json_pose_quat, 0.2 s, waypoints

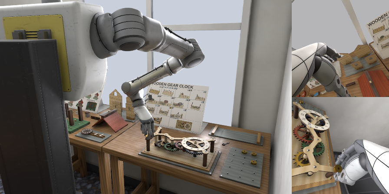R 405 -185 97, 1 0 -100, -71 -70 0, 20, tips 15 32 134, 26 68 136, 7 68 136, -11 44 71. L 649 203 370, 0 0 -100, -100 0 0, 104, tips 9 10 133, 25 -112 135, 6 -113 135, -11 -113 131. Base. Camera -565 -525 607, 90 32 -29, 33 -94 -2
{"right": {"position": [0.405, -0.185, 0.097], "rotation": [0.001, -0.923, 0.384, -0.002], "gripper": 0.020, "thumb": [0.015, 0.032, 0.134], "index": [0.026, 0.068, 0.136], "middle": [0.007, 0.068, 0.136], "ring": [-0.011, 0.044, 0.071]}, "left": {"position": [0.649, 0.203, 0.370], "rotation": [0.001, 0.707, -0.707, -0.001], "gripper": 0.104, "thumb": [0.009, 0.010, 0.133], "index": [0.025, -0.112, 0.135], "middle": [0.006, -0.113, 0.135], "ring": [-0.011, -0.113, 0.131]}, "base": [0.000, 0.000, 0.000]}

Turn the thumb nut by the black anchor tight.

{"right": {"position": [0.406, -0.184, 0.097], "rotation": [0.001, -0.919, 0.394, -0.002], "gripper": 0.002, "thumb": [0.017, 0.050, 0.129], "index": [0.024, 0.060, 0.133], "middle": [0.006, 0.060, 0.132], "ring": [-0.011, 0.044, 0.068]}, "left": {"position": [0.649, 0.202, 0.370]}, "base": [0.000, 0.001, 0.000]}
